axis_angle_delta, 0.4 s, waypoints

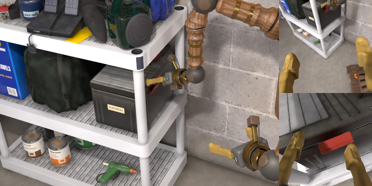R 445 -523 693, 51 -70 -50, -85 -33 -41, 72. L 423 115 899, 6 -92 -38, -99 -11 11, 100. Camera 873 987 1746, -18 -80 -57, -96 26 -6

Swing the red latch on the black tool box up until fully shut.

right position: 1.9 -1.4 0.8; rotation: -0.55 0.70 -0.46 16.6; gripper: 7.2
left position: 0.0 0.0 0.0; rotation: -0.28 -0.94 -0.18 0.1
